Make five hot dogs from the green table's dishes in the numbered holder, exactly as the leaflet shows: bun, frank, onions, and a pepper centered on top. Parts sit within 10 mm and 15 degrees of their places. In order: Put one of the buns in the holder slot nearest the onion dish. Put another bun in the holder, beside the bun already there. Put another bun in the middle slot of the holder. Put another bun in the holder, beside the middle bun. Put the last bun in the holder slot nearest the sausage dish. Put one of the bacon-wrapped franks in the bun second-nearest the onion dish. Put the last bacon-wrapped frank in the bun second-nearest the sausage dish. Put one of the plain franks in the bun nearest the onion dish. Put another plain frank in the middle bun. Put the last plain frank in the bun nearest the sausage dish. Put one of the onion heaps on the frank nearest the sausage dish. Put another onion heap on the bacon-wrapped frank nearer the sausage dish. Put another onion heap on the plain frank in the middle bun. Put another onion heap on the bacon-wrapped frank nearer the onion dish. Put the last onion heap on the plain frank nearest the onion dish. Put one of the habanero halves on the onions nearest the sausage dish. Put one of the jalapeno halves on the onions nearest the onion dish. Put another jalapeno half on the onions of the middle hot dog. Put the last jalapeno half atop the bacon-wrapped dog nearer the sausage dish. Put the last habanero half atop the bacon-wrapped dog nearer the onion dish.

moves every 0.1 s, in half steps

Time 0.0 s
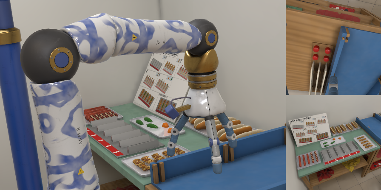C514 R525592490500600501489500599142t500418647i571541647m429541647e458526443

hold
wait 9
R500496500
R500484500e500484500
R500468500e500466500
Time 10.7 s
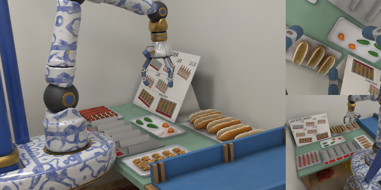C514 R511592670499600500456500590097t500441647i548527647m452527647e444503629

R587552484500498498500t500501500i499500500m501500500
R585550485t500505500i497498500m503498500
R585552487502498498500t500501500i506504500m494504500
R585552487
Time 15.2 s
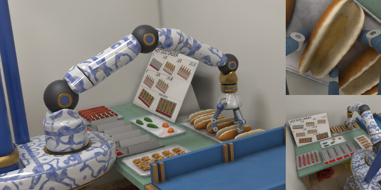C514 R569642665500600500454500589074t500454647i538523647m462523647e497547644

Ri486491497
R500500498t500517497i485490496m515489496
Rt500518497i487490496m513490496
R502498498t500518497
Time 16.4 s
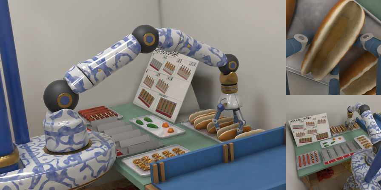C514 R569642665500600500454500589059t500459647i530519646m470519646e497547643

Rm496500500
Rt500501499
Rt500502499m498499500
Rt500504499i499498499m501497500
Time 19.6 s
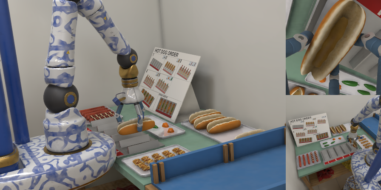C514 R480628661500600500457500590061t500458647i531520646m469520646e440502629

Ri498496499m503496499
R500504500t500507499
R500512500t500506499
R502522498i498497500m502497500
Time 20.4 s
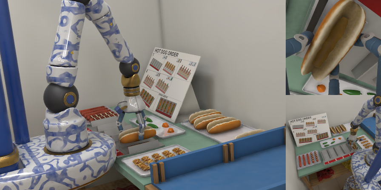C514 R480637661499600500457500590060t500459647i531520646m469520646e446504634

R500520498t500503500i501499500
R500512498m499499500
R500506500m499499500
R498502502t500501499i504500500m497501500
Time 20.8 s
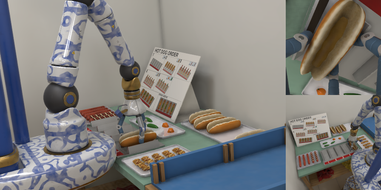C514 R480639661499600500457500590060t500458647i531519646m469519646e449505636

R499500504t500497500i508503501m492503501
R499498504t500495500i510505501m490505501
R499496504t500495500i511506501m489506501
R498496502i510507500m490508500
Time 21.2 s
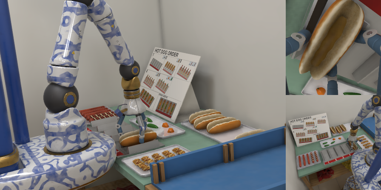C514 R480638661499600500457500590070t500454647i537519646m463519646e448505636

R498496502t500496499i509508500m491508500
R498498502500498500500i508508500m492509500
Rt500499500i503504500
Rt500501500i499499500m500501500
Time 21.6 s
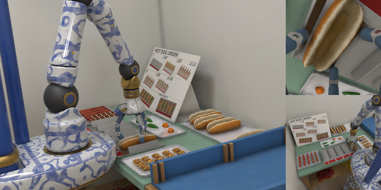C514 R480638661499600500457500590087t500451646i545527646m455527646e448505636

Ri497498500
R500498500t500501500m503498501
R500490500m503498501
R502480500i499499500
R508466498
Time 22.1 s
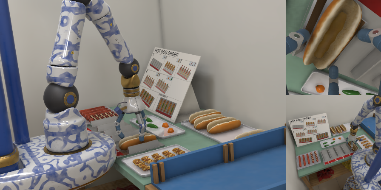C514 R480636661499600500457500590081t500452646i542525646m458525647e446504634

R520458496t500497500i502501500m498501500
R539460491t500493500i506503500m494503499
R559468489500502500500
R579480486m496502500
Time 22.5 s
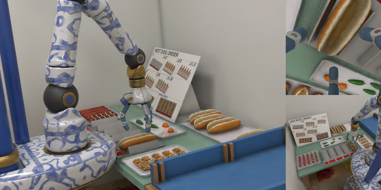C514 R488627660499600500457499590091t500447646i546527646m454527646e444503630

R593492483
R598496480e550518523
R598496480e552522521
R598496482500502498500
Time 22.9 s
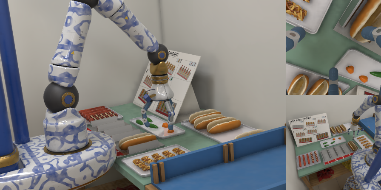C514 R509626656499600501457499590094t500445646i548527646m453528647e455507634

R600498481
R600496481
R598496482
R598496482
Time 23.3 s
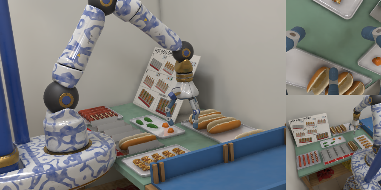C514 R528625653499600501458499591094t500445646i548527646m453528647e468514635

R598496482500502498500
R598496482
R598496482
R598498482
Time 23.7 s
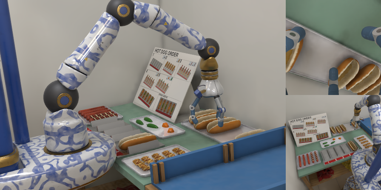C514 R552624648498600500459499591094t500445646i548527646m453528647e482524635

R596498482
R587496484
R575498487500502498500
R554498492
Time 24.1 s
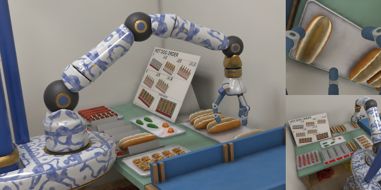C514 R571624644498600501459499591094t500445646i548527646m453528647e494538634

R534500496
R516498498
R506500499500500498500
hold
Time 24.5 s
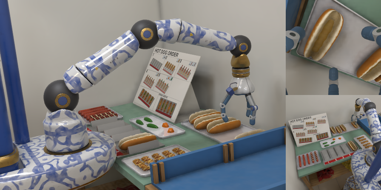C514 R575624644499600500460499592094t500445646i548527646m453528647e497542633

hold
R503506503
R510514506
R518528508500500498500
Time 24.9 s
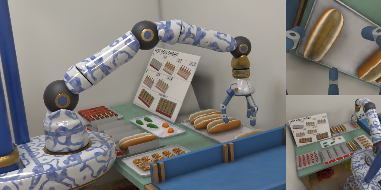C514 R576625644499600500460499592094t500445646i548527646m453528647e498544633

R523540511
R523544513
R521544510500502498500
R515540505
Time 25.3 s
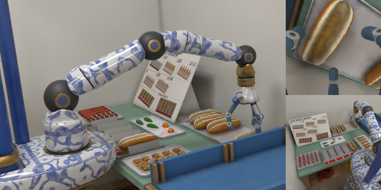C514 R581634646500600500460500592094t500445646i548527646m453528647e503553634

R507536503
R502528502
R500522502
R500514500
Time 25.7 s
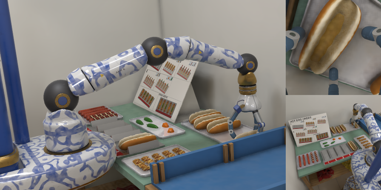C514 R582640647500600500461500592094t500445646i548527646m453528647e504557635

R500510500
hold
hold
R500500500t500504500i497499500m502498500
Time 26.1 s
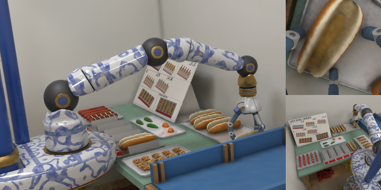C514 R582642647501600500461500592094t500445646i548527646m453528647e504558635

Rt500509500i492496500m507496500
Rt500512500i489494500m510494500
Rt500512500i489494500m510494500
Rt500501500i498499500m502499500
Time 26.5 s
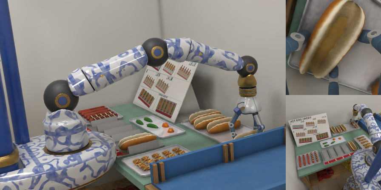C514 R582642647501600500461500592076t500454647i539524647m460524647e504558635

Rt500505499i493495499m506495499
Rt500511498i488491497m512491497
Rt500513498i485489497m515490497
Rt500517497i484489496m517489496
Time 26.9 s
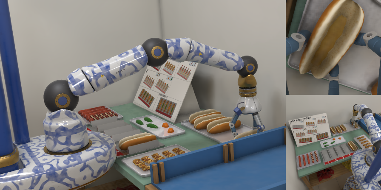C514 R582642647501600500461500592066t500455647i532521645m467521646e504558635

R502498498t500519496
Ri488491496m512491496
Rt500516497i491491497m509492497
R500500498t500512498i494493498m506493498
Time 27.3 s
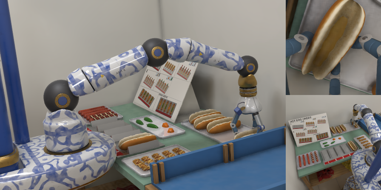C514 R582642646500600500461500592055t500459646i526519644m473520645e504558635

Rt500508499i500496501m501495500
Rt500505499i503498501m498497500
Rt500504500i504499501m496498501
R502498498t500502500i505500501m495499501
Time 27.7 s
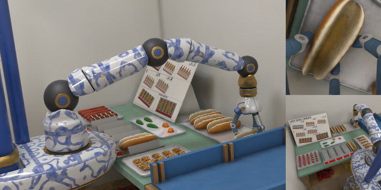C514 R582642646501600500461500592057t500459647i528519645m472520645e504558635

Rt500501500i505501501m495500501
Ri506500501m495500501
Rm495500501
Ri503499500m497499500
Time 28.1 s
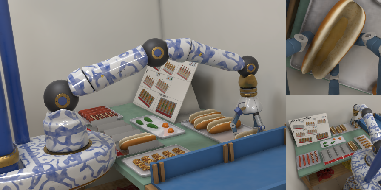C514 R583642646501600500461500592063t500458647i533520646m467521646e504558634

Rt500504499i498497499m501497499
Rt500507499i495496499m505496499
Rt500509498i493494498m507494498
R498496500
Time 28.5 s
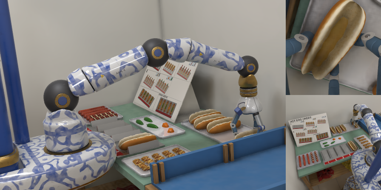C514 R583642646501600500461500592061t500459647i531520646m468520646e504558634

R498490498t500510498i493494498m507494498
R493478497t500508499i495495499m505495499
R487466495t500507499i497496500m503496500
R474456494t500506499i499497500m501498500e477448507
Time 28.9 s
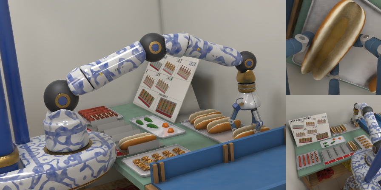C514 R581638645501600500461500592058t500460647i529519646m470519646e503554634

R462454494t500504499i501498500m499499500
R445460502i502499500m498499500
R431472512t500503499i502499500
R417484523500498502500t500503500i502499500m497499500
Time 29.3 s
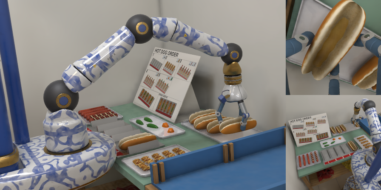C514 R568630647501600500461500592060t500460646i530520646m469520646e494538636

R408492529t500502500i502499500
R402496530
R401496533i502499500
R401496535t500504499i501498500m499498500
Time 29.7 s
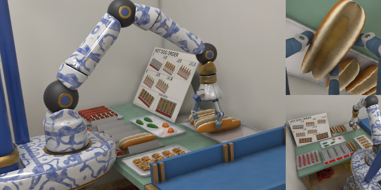C514 R549629653501600500460500592061t500459647i531520646m468520646e480524638

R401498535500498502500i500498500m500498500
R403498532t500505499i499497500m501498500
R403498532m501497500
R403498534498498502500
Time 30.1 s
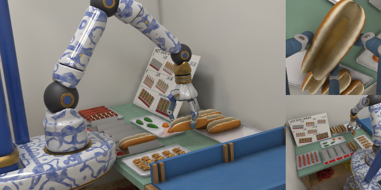C514 R525628661501600500459501591061t500459647i531520646m469520646e467514639

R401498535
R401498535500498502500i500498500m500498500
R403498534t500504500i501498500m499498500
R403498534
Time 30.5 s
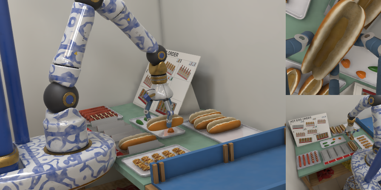C514 R506628667501600500458501591061t500459647i531520646m469520646e455508639

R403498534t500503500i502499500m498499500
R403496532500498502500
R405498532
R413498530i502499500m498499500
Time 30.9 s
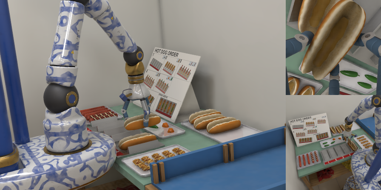C514 R483628675501600500457501590062t500459647i531520646m468521646e445505637

R426498527
R449498518500498502500
R468500511
R485498506i501498500m499498500
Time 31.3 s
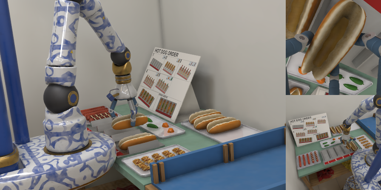C514 R473628678501600500457501590063t500459647i532521646m467521646e440504636

R495498503500500502500t500504499i500498500m500498500
R500500500
hold
hold
Ri499497500m501497500
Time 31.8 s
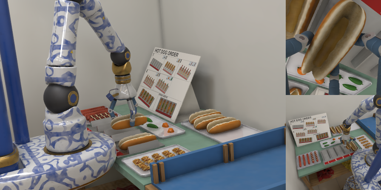C514 R473628679500600500457500590062t500459647i532521646m468521646e440504636

R500502500t500505499
R498508500
R498516500t500504499
R496524501i500498500m499498500
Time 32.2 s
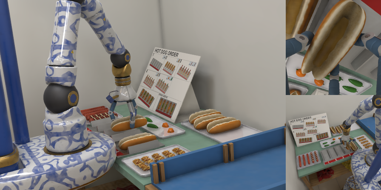C514 R472630679500600500457500590062t500459647i531520647m468521646e441504638

R496532499i501498500
R496534499t500503500
R498530500
R500522500e507508523
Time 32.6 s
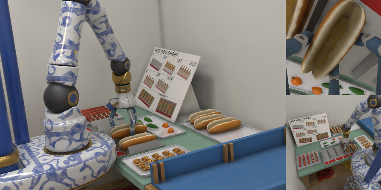C514 R471637679500600500457500590062t500459647i532520647m468521646e444506643

R500516500t500504499
R500510500
Rt500503499i501499500m499499500
R500508500t500499500i505501501m495501501
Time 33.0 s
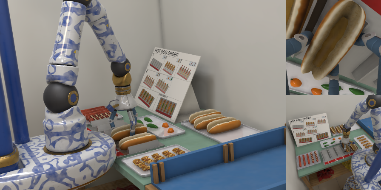C514 R472638679500600501457499590062t500458647i532520646m468520646e445507644

R498506500t500495500i508503501m492503501
R498504502t500494500i510504501m491504501
R498502502t500495499i511505501m489505501
R498500500i511505501m490505501
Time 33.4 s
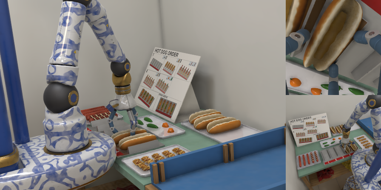C514 R471638679500600501457499590076t500452647i539522646m461523646e445507644

R500500500t500499500i509505501m491504501
R500500500
Ri504502500
hold
Ri501501500m499501500
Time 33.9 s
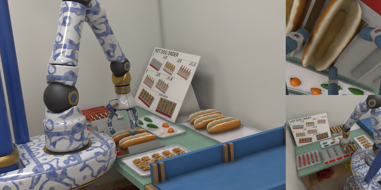C514 R471638679500600500457500590086t500451647i546526647m455525647e444507644

R500496500i498499500m500501500
R500486500i496498500m501500500
R504472499500502500500m503499500
R510460500500508500500m503498500
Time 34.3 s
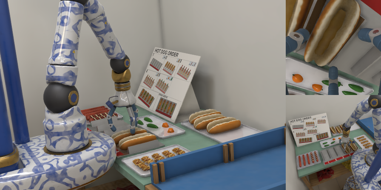C514 R472634679500600500458500591083t500451647i543524647m456525647e443505642

R523458501500520500500t500494500i505503500m497502500
R539464501500534500500i505503500
R554476502500548500500
R566488501500558500500
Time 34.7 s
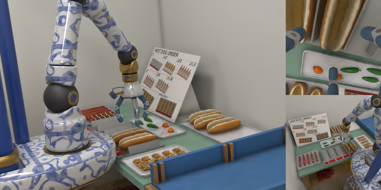C514 R481627680500600500485500599092t500446647i547527647m453527647e442504639

R572496502500564498500t500499500
R572498502502564498500
R572496502502564498500
R572496502502564498500
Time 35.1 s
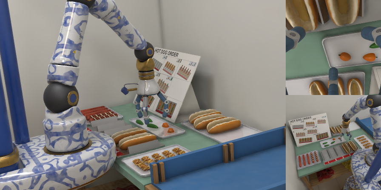C514 R497626680500600501533499594093t500445647i547527647m453527647e448507644

R572498502502564498500
R572498502502564498500
R572496502502564498500
R572496502502564498500e524526533
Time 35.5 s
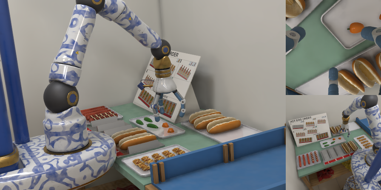C514 R513626681501600501574499568093t500445647i547527647m453527647e455512650

R573496504502564498500
R573496504502564498500
R572498502503564497500
R572498502503562497500
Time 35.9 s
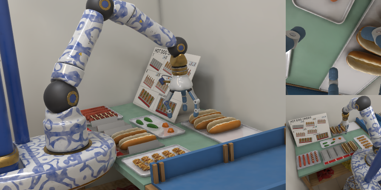C514 R528625682502600501597498525093t500445647i547527647m453527647e461519656

R572496502502562498500
R572496502502564498500
R572498502503564497500
R572498502503564497500
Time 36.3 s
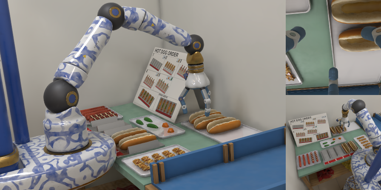C514 R542625682502600501599498483093t500445647i547527647m453527647e470528661

R571496504503564497500
R573496504503564497500
R573498504503564497500
R572498502503564497500
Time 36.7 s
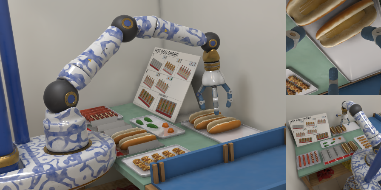C514 R560624683503600501576499435093t500445647i547527647m453527647e480539664

R568498503503560497500
R560498503503554497500
R548498501503542497500
R531500503503528497500
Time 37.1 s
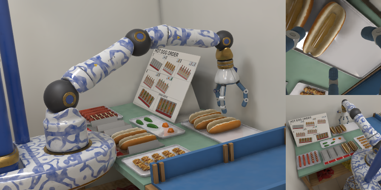C514 R572623683504600502547500412093t500445647i547527647m453527647e490552661

R517500502502514500500
R506500501500506500500
hold
R500498500
